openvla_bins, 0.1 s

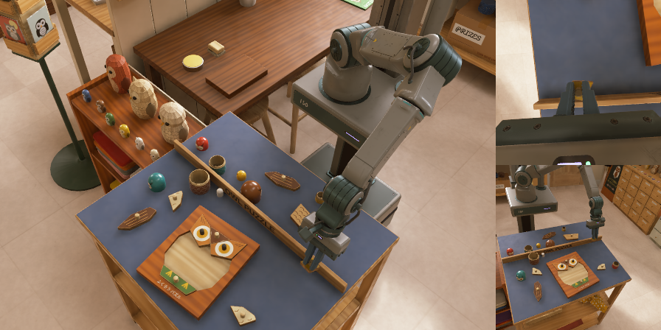R 154 238 1171, -23 77 59, -71 -55 44, 11. Camera 1144, 1 -63 -78

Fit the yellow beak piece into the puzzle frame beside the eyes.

114 124 127 128 117 115 0
